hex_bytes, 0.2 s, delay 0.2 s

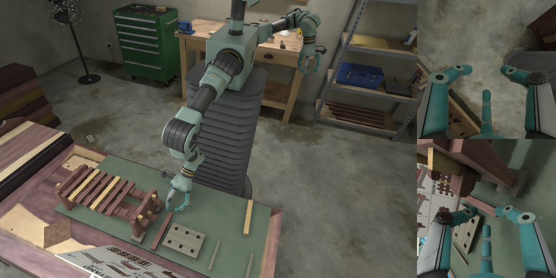R -138 891 548, -40 73 -55, 42 68 60, 36, tips 0 -26 147, 23 13 147, -22 13 146. L 555 545 1171, 22 97 -14, -49 -2 -87, 59, tips 0 37 146, 33 -19 147, -33 -19 147. Base. Camera 969, 2 67 74, 100 -3 0

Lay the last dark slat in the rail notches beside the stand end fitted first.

7FD83B8D08037EB7E7BE3800800800800800800800800800800800800800800800947800800800800800800800800800800800800
